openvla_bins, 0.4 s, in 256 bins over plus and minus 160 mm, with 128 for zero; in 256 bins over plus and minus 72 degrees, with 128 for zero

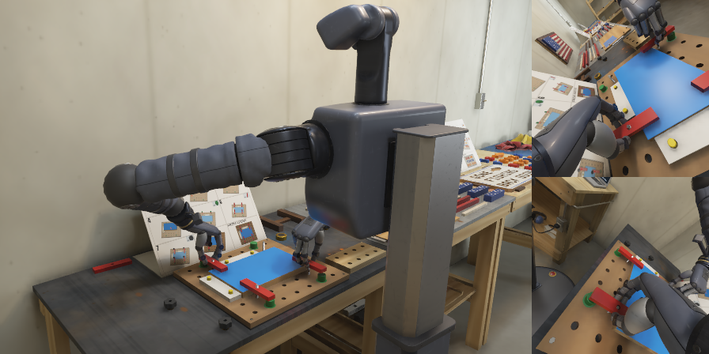R 127 245 1319, -2 97 25, -75 15 -64, 19, tips 15 30 124, 24 64 125, 6 65 125, -10 43 56, -22 42 51. L -166 243 1348, 4 97 25, -75 19 -63, 19, tips 15 -29 124, 24 -63 126, 7 -63 125, -10 -43 56, -22 -42 51. Base. Camera 628, 0 -96 -26

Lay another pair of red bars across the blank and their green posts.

128 136 130 128 128 128 13 127 120 131 129 133 129 129 132 129 128 128 128 128 128 128 128 131 129 128 128 128 22 128 138 131 129 123 129 128 123 130 128 128 128 128 128 128 128 128 128
